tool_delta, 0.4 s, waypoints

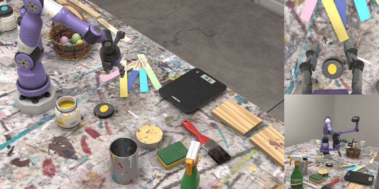R -96 1060 1341, 8 94 33, 94 3 -33, 44. Camera 1173, 0 66 75, 100 0 0

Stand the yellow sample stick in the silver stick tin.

R540507565517527458499
